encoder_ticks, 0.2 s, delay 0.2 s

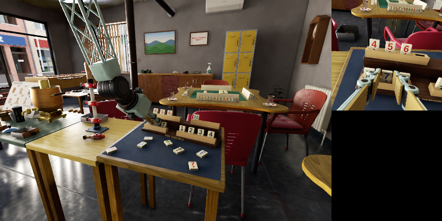R joints 27 59 105 155 35 9, 958 -386 72, 76 -12 -64, -16 -99 0, 34. Torso joints 150. Base. Camera 238 -716 370, 90 33 -29, 34 -94 -1
2357,2715,3241,3816,2443,2152,34,150,0,0,2048

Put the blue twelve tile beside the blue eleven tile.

2369,2663,3305,3810,2451,2144,34,150,0,0,2048
